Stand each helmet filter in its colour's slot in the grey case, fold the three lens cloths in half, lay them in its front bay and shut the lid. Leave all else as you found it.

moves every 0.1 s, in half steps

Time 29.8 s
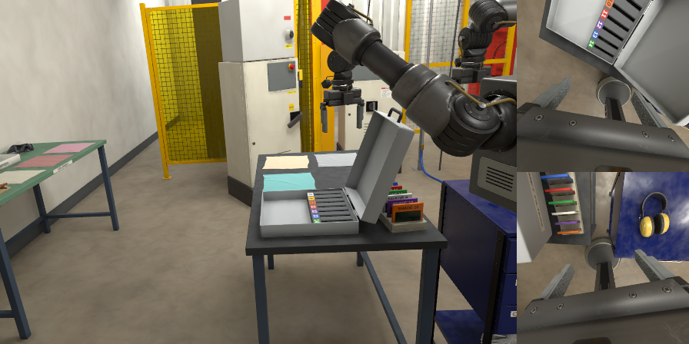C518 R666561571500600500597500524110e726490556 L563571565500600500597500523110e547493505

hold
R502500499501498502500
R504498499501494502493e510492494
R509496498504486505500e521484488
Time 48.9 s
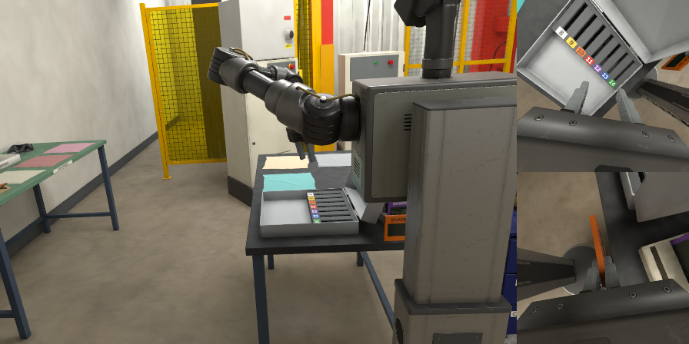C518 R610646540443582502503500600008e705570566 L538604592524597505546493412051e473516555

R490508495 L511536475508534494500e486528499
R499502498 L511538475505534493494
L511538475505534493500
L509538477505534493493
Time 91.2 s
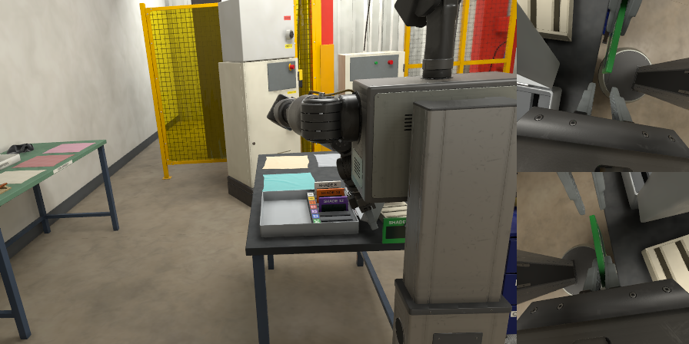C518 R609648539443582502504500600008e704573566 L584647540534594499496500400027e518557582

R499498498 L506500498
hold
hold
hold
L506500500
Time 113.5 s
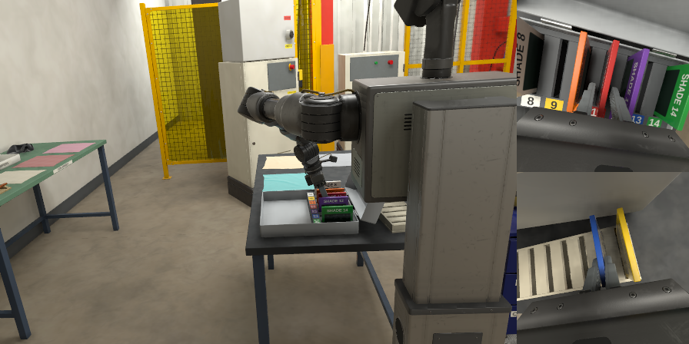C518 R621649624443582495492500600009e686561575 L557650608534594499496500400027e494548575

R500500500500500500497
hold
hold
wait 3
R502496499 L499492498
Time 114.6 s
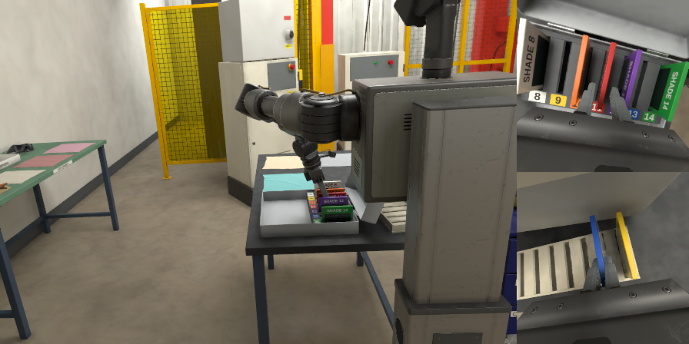C518 R622646624439579495492500600008e689560574 L556644607534594499496500400027e492545574

R507470499500500513500 L492452496
R508468501499500514500 L493456485e482464489
R510470499499500514500 L493464470
R514474498499500511500 L495478444
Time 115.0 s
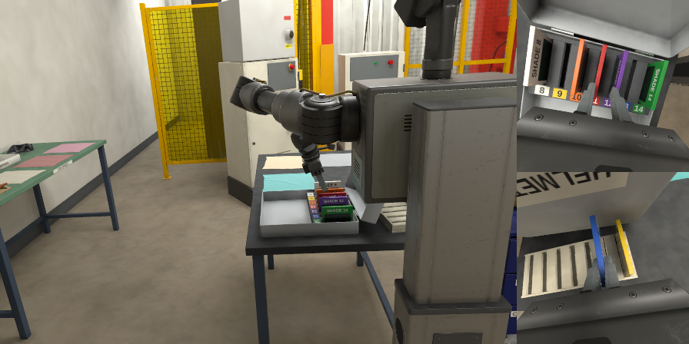C518 R624640624432574495492500600008e694560573 L554636603534594499496501400027e488539572

R516476494e525484495 L495488420
R515482477 L497496403
R514488454 L497498398
R510496428500502497500 L499500393e472500479
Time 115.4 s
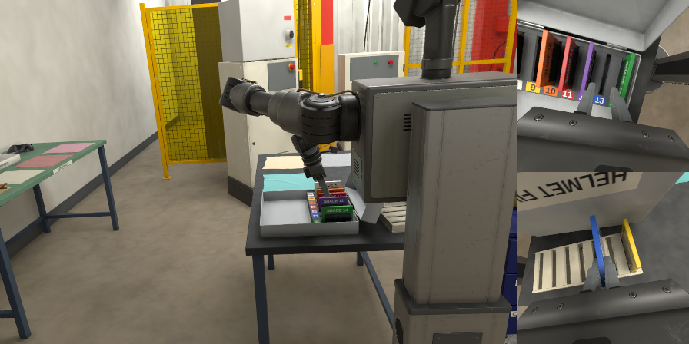C518 R626637618432573495493500600008e701557571 L553635584534594499496501400027e480538567

R505498410500502494500 L502502394498500501500
R500498398499500493500 L507504397
R499498396499500493500 L514508399
R497498395499502493500e545492475 L529518407
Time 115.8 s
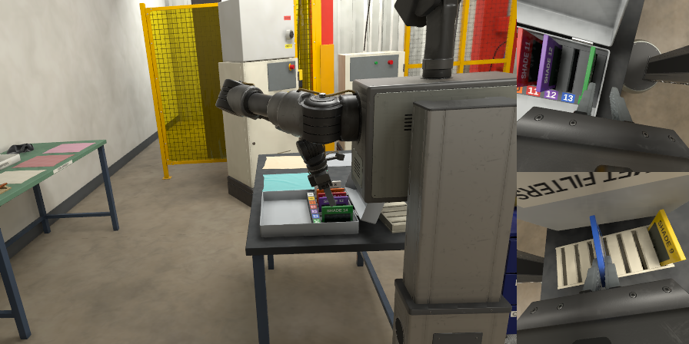C518 R626637598436576496494500600008e714556564 L555636564534594499497500400027e477540565

R496500393499502493500e540494473 L544526416
R497500395500500494500e532496478 L560532425
R499500396500500494500 L568534435
R499500393499500493500 L573534441
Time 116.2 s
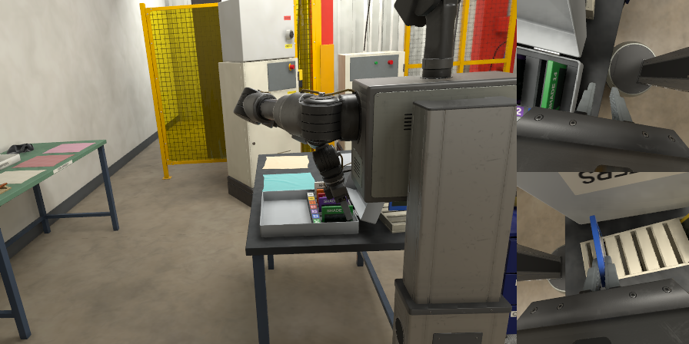C518 R626637577439579497495499600008e721555559 L567643549534594499496500400027e491548573

R496500393499502493500 L572526446e617538548
R487502395499502496500 L569520457e616528538
R480506399499504496500 L563512470e603518528
R471510407500504497500 L550506481e578510518
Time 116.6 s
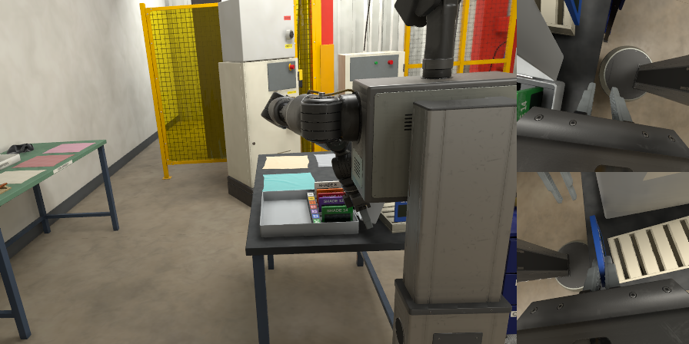C518 R623638556442582499498500600008e722558558 L581646541534594499496500400027e513555581

R460514416499506498500 L532504488e554500512
R455522431497506500500 L515502496e525500505
R451528445498506501500
R454534461500504500500
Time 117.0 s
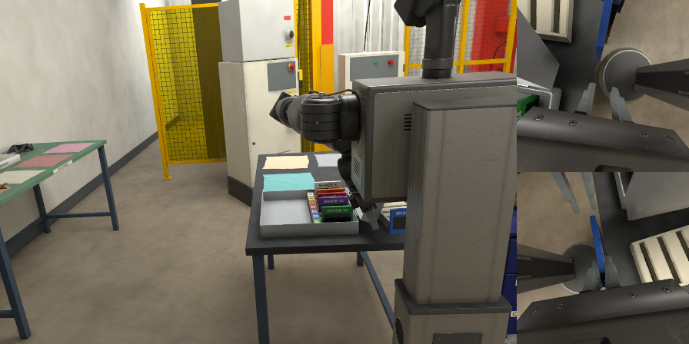C518 R614643543442582501502500600008e714567562 L584647540534594499496500400027e520555583

R458532470500504500500
R470524481
R481518487
R489508493
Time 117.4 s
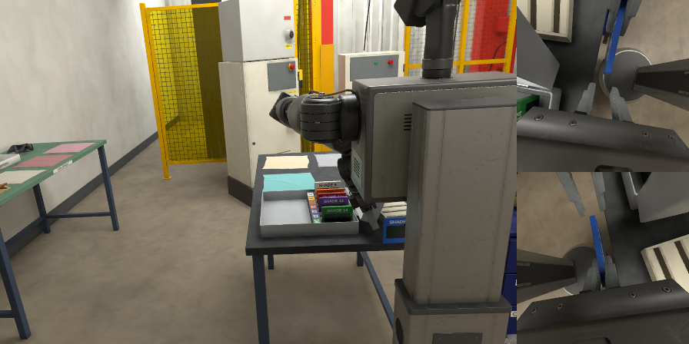C518 R609648539443582502503500600008e706575564 L584647540534594499496500400027e520555583

hold
hold
hold
L506500498
R500500500500502500500 L513500500
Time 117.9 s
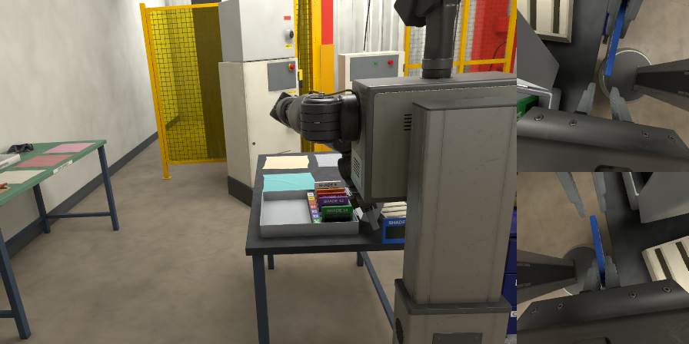C518 R608647539443582502503500600008e705576564 L585647540534594499496500400027e521555583

L524502498
R502500499 L533502498
L543502498
L547502500
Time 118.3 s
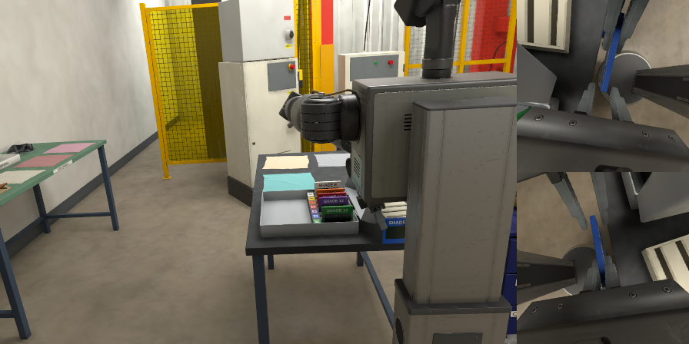C518 R609648539443582502504500600008e705576564 L592647540534594499496500400027e529555584

L546502498
L540502498
L527502498
L517502499
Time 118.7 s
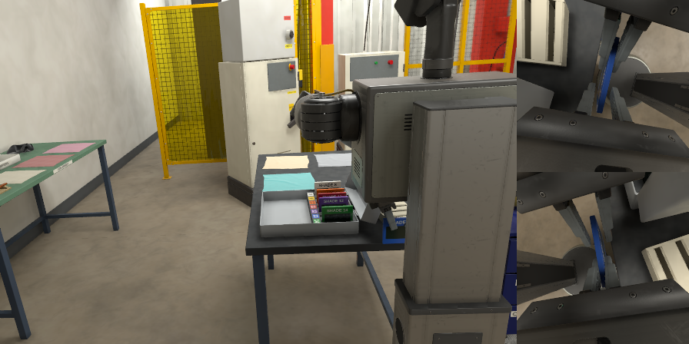C518 R609648539443582502504500600008e705576564 L599648540534594499496500400027e538555584

L508500501
hold
L500500500
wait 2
L500500500500500500495
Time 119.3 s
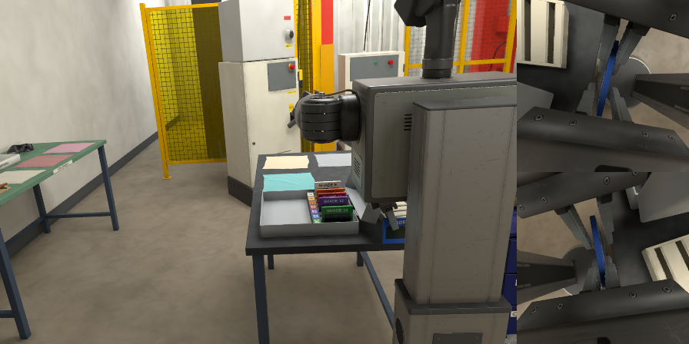C518 R609648539443582502504500600008e705576564 L600648540534594499496500400027e539555584

hold
hold
L500500500500500500495
hold
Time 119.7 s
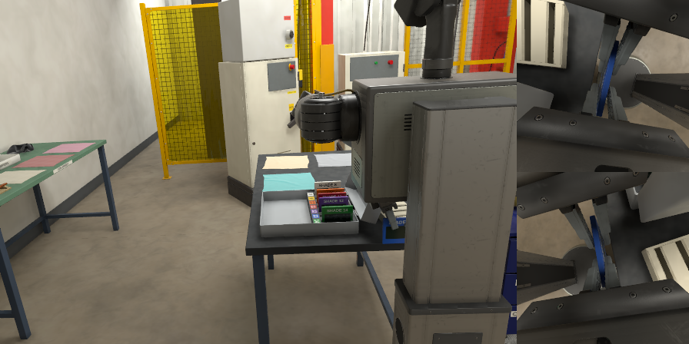C518 R609648539443582502504500600008e705576564 L600648540534594499496500400017e539555584

L500500500500500500495
hold
L499498498500500500496
hold
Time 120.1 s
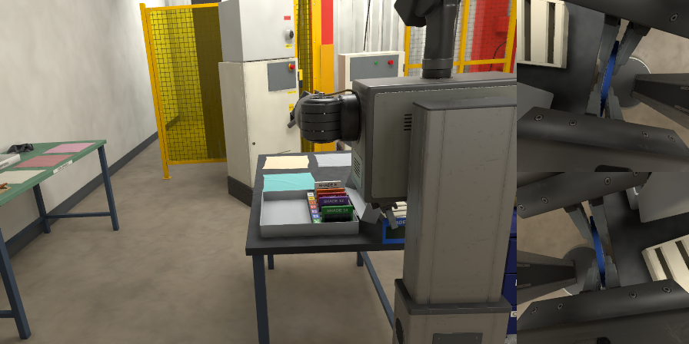C518 R608647539443582502504500600008e705576564 L600648540534594499496500400009e539555584

L500500500500500500497
L500500500
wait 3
R500500500500500500519
hold
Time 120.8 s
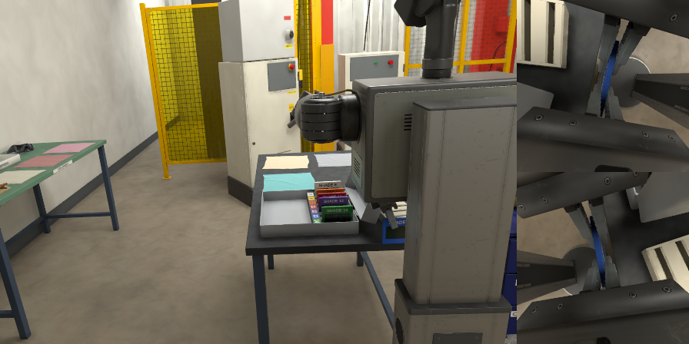C518 R608648539443582502504500600008e705576564 L600648540534594499496500400008e539555584

hold
hold
hold
hold
R510496499 L487498500
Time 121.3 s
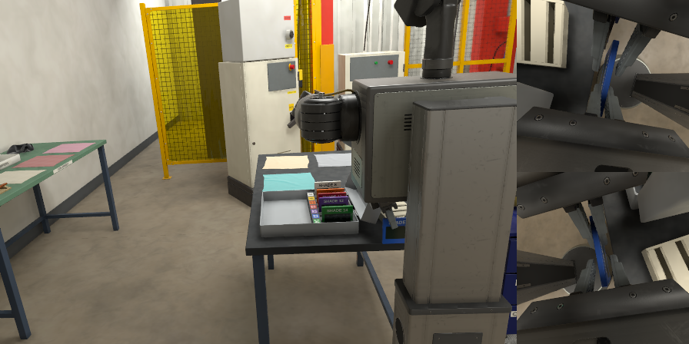C518 R609648539443582502504500600027e705576564 L600648540534594499496500400008e539555584

R521490500e522484495 L470496502
R540482500e542472485 L441494505e432494500
R552474503500498500500 L419492506e404492495
R564468514500496500500 L404488513
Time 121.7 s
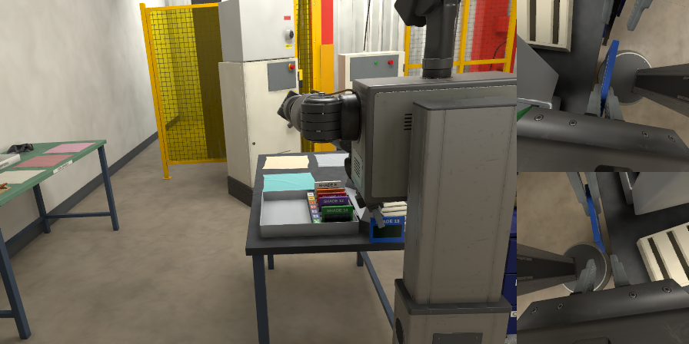C518 R617644540443582502503500600027e713571561 L587647541534594499496500400008e527554584

R569464528500492500500 L399484520
R566462546500488500500 L404478532
R557466561500486500500 L409472541
R542474577500488500500 L415460548
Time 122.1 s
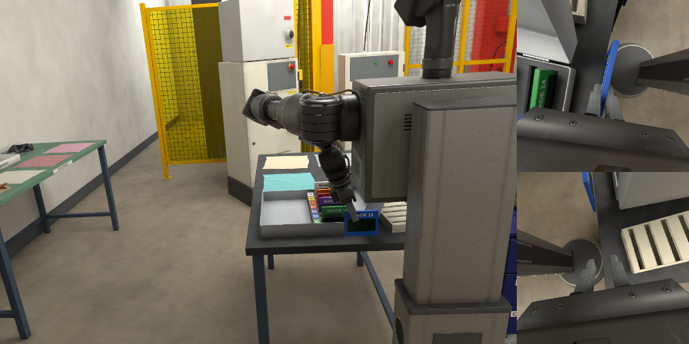C518 R630636550443582497495500600027e728559554 L568642548534594499496500400008e497550577

R528482589500490500500 L422450553
R511492596e489470515 L439440557e415428446
R500500602e474478525 L455434562e443426454
R496502606e466486531 L475436569e464432467
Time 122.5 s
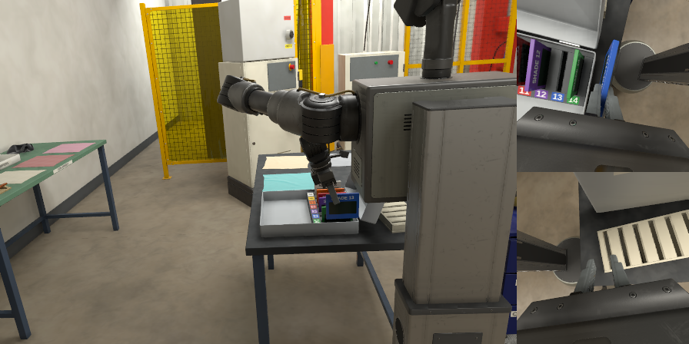C518 R632635567443582495492500600027e727553555 L557631558534594499496500400008e479537565

R497502608e463492531 L488444578e486446480
R497502608e461492531 L499460588e505464496
R496502606 L504478594e514480507
R496504606 L506502587e521500516
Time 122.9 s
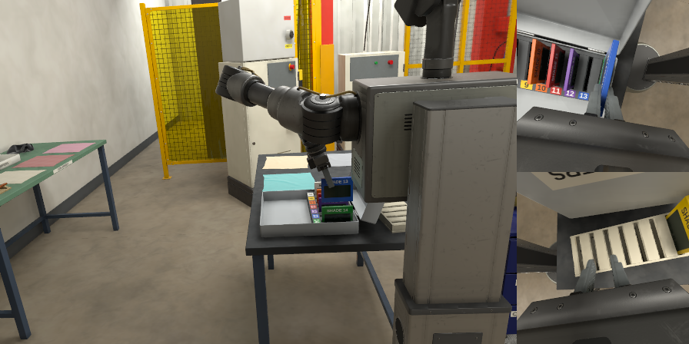C518 R631635591443582495492500600027e719551561 L556623577534594498496500400008e478529564

R496502606 L506522571e521514519
R496502606 L502540546e518524519
R494502605 L500552521
R494502605 L498556507
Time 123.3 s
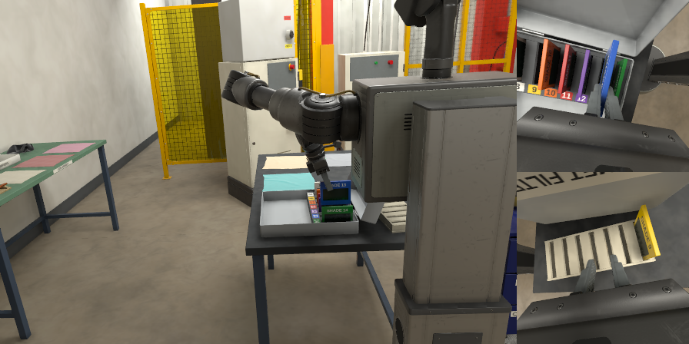C518 R630636613442582495492501600027e707551569 L556631585534594498496499400008e482533567

R495502602 L500552500
R495504599 L500540500
R495504590 L500526500
R497502568 L500512500
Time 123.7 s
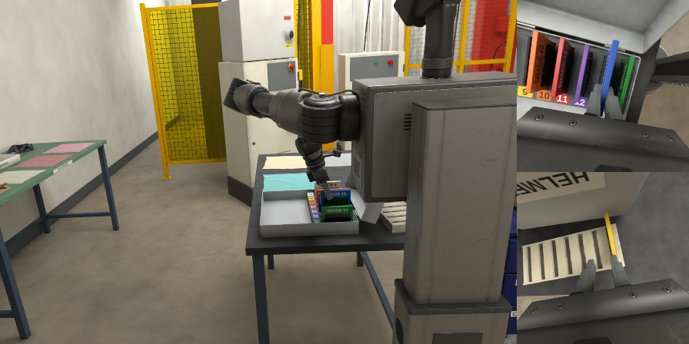C518 R629636632442582495492501600027e689553575 L556639586534594498496500400008e483540569

R498500544
R500500521
hold
R503500500
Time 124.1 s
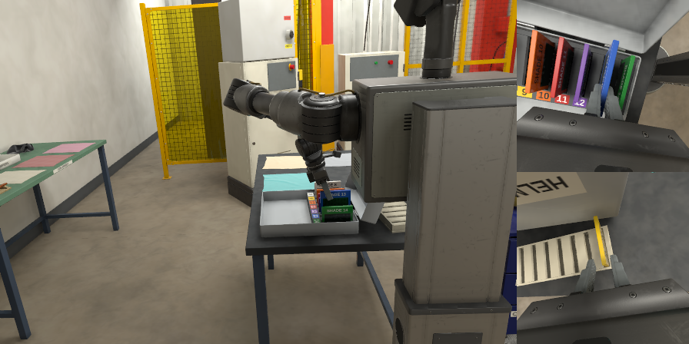C518 R629636636443582495492500600027e680555577 L556639585534594499496500400008e483540569

hold
hold
hold
R498502501 L499500498
R497508500 L499504498
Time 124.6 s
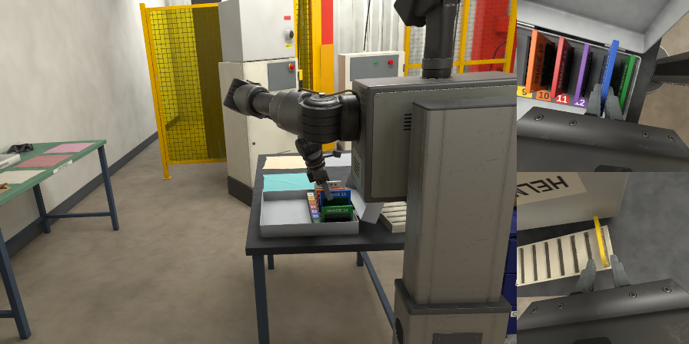C518 R629636636443582495492500600027e681555577 L556639586534594499496500400008e483540569

R490514498 L500508500
R487520498 L500512500
R482524497 L500516500
R480530498 L500520500
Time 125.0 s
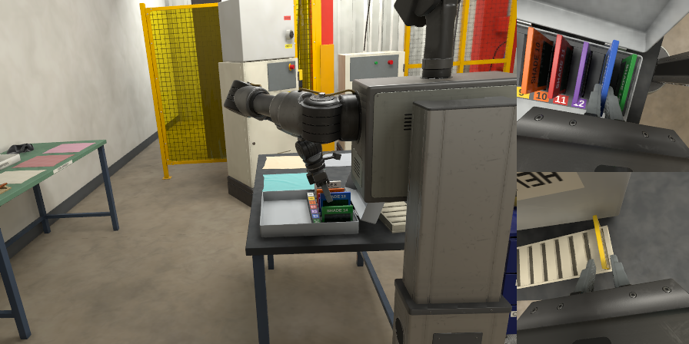C518 R626640635443582495492500600027e678558577 L556641585534594498496500400008e483542569

R477530498 L500524500
R477532498 L500526500
R480526498 L500528500e497534500
R484522500 L500526500e496536498
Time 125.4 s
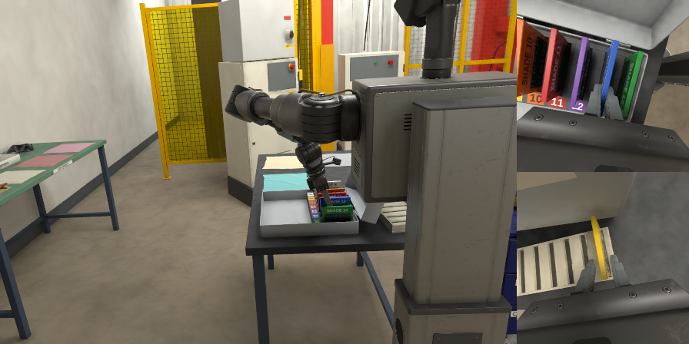C518 R622646635443582495492500600027e673563577 L556647586534594498496500400008e484546570

R489516499 L500520500e497522497
R494508500 L500510500e499510498
R497504500 L500504500e499506498
Le500504500
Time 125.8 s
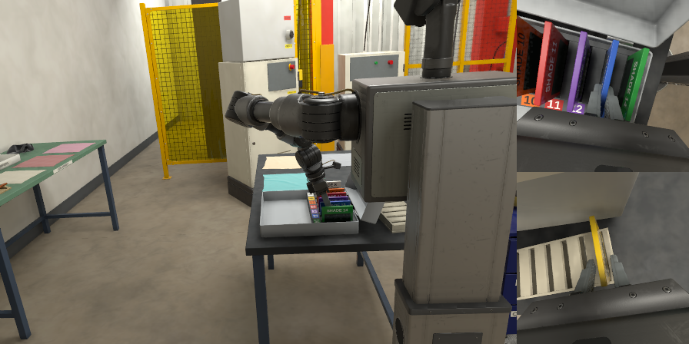C518 R620649635443582495492500600027e671565577 L556650586534594498496500400008e483550569

hold
hold
hold
R502498499500500500495 L500500500502500499519
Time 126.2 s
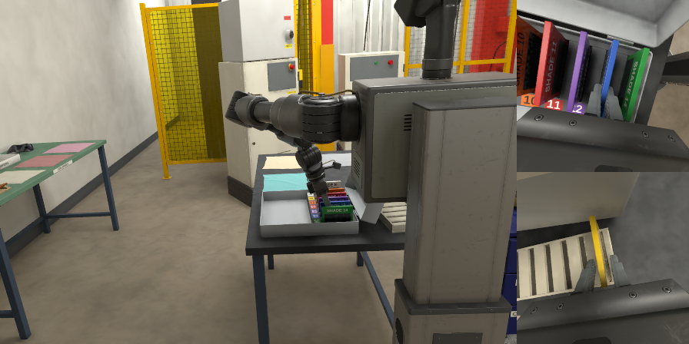C518 R620649635443582495492500600027e671565577 L556650586534594498496500400008e483550569

hold
hold
R499500498500500500495
hold
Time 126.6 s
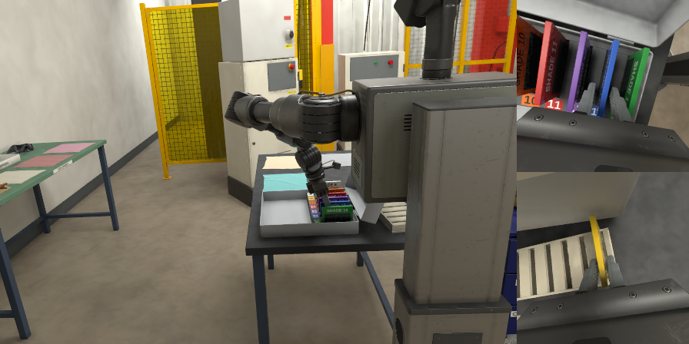C518 R620649635443582495492500600017e671565577 L556650586534594499496500400027e483550569

R500500500500500500495 L502500499
hold
R500500500500500500496
hold
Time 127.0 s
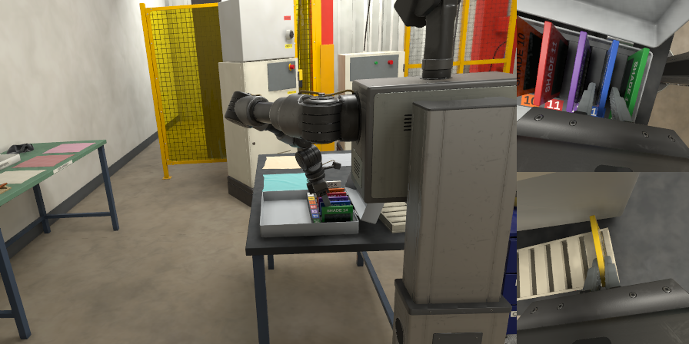C518 R620649635443582495492500600008e671565577 L556650586534594499496500400027e483550569

R500500500500500500497
hold
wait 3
R500496500 L497494500
R502492499500500503500 L497486500
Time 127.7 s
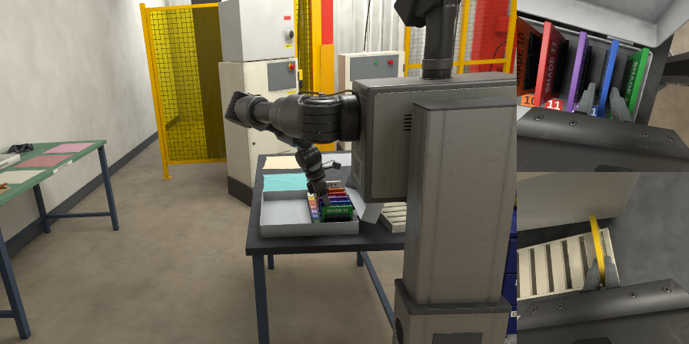C518 R620649635443582495492500600008e671565577 L556649586534594499496500400027e483550569

R504484499501500507500 L494474500
R507478499499500511500 L494462500
R508472501499500514500 L492454499
R508470501499500517500 L492452496
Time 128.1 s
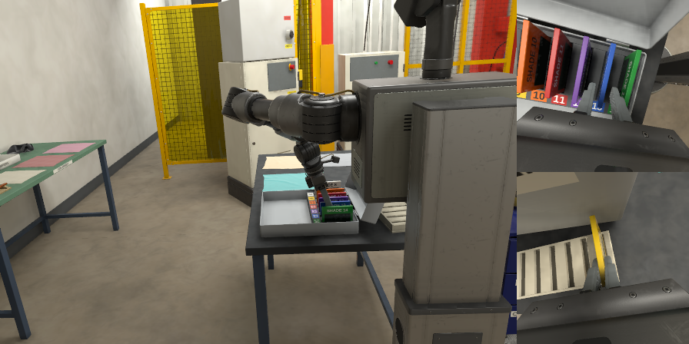C518 R621645635437578495492500600008e675564576 L555643586534594499496501400027e481546567

R508470501500500518500 L490458485
R510470499499500517500 L494466471
R516472500499500514500 L497478444e487482488
R519474494499500511500 L502488422
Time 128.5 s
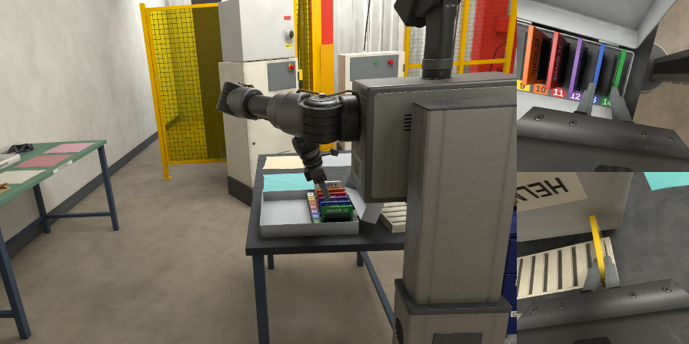C518 R623639635429570494492500600008e681563576 L553636580534594499496501400027e477541565

R519482479 L508498407
R515490459500500500500 L516508405
R510494431500500494500e590478479 L532518408
R504496412499502493500e596478468 L547526416
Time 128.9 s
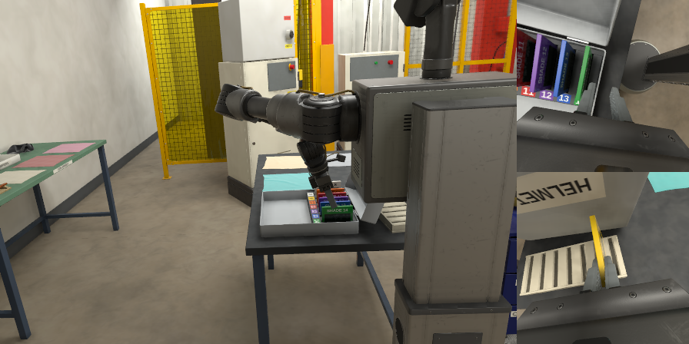C518 R626637628429570495492500600008e695561573 L556637561534594499496501400027e477544565

R503498398499502493500 L560532425
R500500395499500493500 L568534432
R499500391501500492500 L572532439e611544553
R496500390501500492500 L572528446
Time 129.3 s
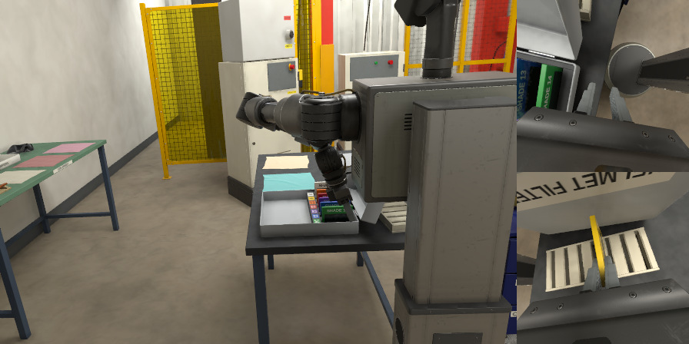C518 R626637607433574496494500600008e711559565 L569643547534594499496500400027e495553575

R497500392499500493500 L569520460
R497500392499500493500e540496473 L563512470
R497500392499500493500e533496477 L550506481
R497498392499500493500e527500480 L532504488
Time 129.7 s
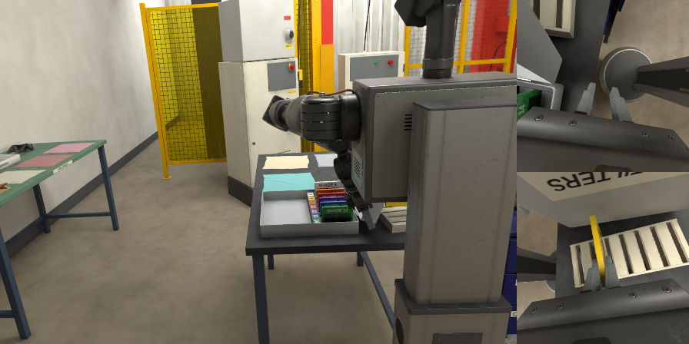C518 R626637585437578497495500600008e720558560 L582647541534594499496500400027e515557582

R496498393499502493500e524500482 L513502494
R494500395499502493500 L503500497
R487502395499502493500
R481506398500502494500
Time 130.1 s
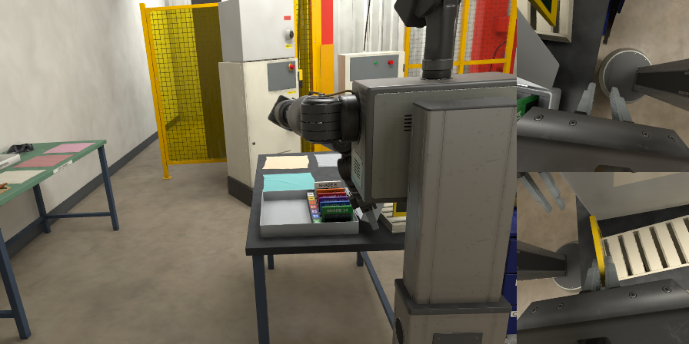C518 R625637564441581498496500600008e724559557 L584647540534594499496500400027e519558582

R471510404500504497500
R463514416499506498500
R455522428497506500500
R453530445498506501500e447546521
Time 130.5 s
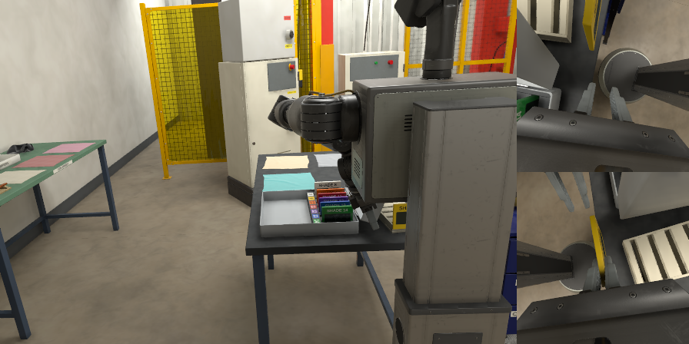C518 R618640547443582500500500600008e717567560 L584647540534594499496500400027e519558582

R454534458500504500500e446548520
R458532470500504500500e451548513
R469526479e461538507
R480518488
